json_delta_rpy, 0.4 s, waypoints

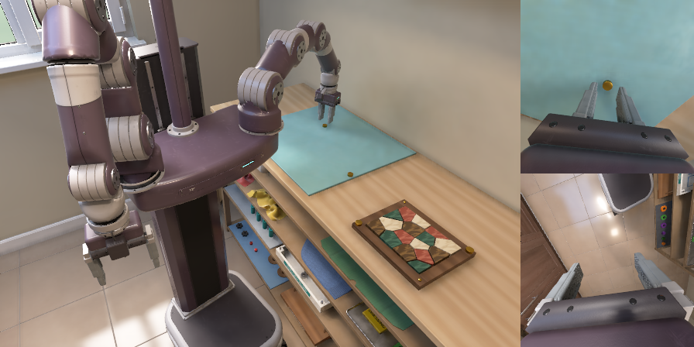R 246 -301 1068, 0 0 -100, 26 96 0, 94. L -121 676 909, 0 0 -100, -98 -18 0, 36. Base. Camera 777 -367 1645, -63 48 -60, 62 78 -2

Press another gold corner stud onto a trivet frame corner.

{"right": {"position": {"x": 0.6, "y": -0.2, "z": -0.2}, "rotation": {"roll": 0.1, "pitch": 0.0, "yaw": 0.0}}, "left": {"position": {"x": 1.3, "y": -0.4, "z": -14.7}, "rotation": {"roll": 0.0, "pitch": 0.0, "yaw": -0.4}, "grip": 0.37}, "base": {"forward": 0.1, "left": 0.0, "turn_left": 0.0}}
